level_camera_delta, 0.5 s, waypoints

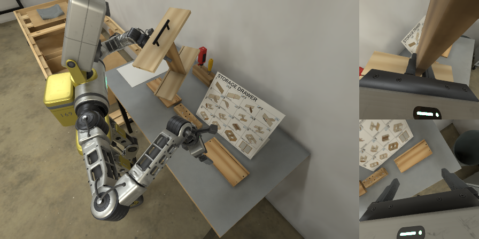R 93 686 372, 45 88 13, 29 0 -96, 110. L -46 628 858, 86 39 -33, -46 31 -83, 15. Base. Camera 1001, 0 80 60, 100 0 0

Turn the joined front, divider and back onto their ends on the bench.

R500500499501500500500 L496464397519550466485 B500500500
